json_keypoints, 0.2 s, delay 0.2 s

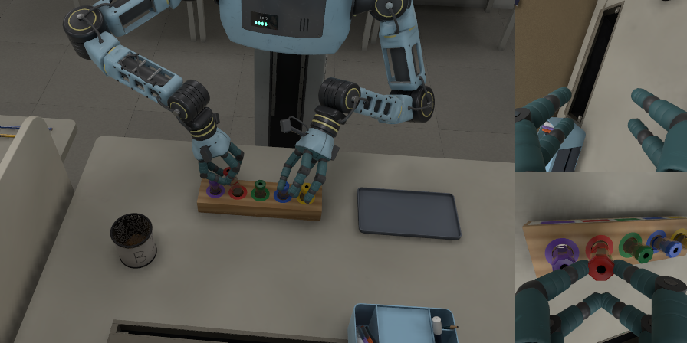R 425 -70 110, 6 34 -94, -13 93 33, 18, tips 19 -17 129, 19 17 130, -19 5 125, -19 -5 125. L 503 98 192, 77 -28 -58, -64 -39 -66, 60, tips 18 38 131, 19 -38 131, -19 -38 131, -19 38 131. Base. Camera 1200 158 1052, -64 -13 -75, -20 98 0
{"right": {"points": [417.0, -111.3, 222.7, 427.1, -87.6, 104.0, 422.3, -52.3, 116.7], "thumb": [18.9, -16.9, 129.3], "index": [18.6, 17.2, 130.1], "middle": [-18.6, 4.6, 125.3], "ring": [-18.6, -4.6, 125.3]}, "left": {"points": [410.5, 131.2, 260.8, 477.4, 82.2, 165.4, 528.2, 113.2, 218.2], "thumb": [18.4, 38.0, 130.7], "index": [18.6, -37.7, 131.2], "middle": [-18.6, -37.8, 131.1], "ring": [-18.6, 38.0, 131.2]}, "base": [0.0, 0.0, 0.000]}

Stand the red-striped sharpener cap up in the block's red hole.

{"right": {"points": [430.3, -69.2, 222.6, 431.2, -65.5, 102.1, 428.6, -42.9, 104.9], "thumb": [18.8, 15.0, 111.6], "index": [18.6, -30.5, 88.3], "middle": [-18.6, -27.5, 97.9], "ring": [-18.6, 27.4, 97.9]}, "left": {"points": [410.6, 131.2, 260.7, 477.5, 82.2, 165.2, 528.3, 113.1, 218.1], "thumb": [18.4, 38.2, 130.7], "index": [18.6, -38.3, 131.2], "middle": [-18.6, -38.2, 131.2], "ring": [-18.6, 38.3, 131.2]}, "base": [-0.2, 0.1, 0.000]}
